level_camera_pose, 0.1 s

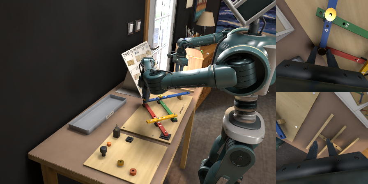R 301 544 1456, 0 100 0, -45 0 89, 30. L 70 586 1157, 0 100 1, 42 1 -91, 31. Base. Camera 642, 2 43 90, 100 -4 0
R575636614500600500455500589030 L517646539500600501542501409031 B500500500

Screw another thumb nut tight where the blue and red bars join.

L517646539501600501578500437018
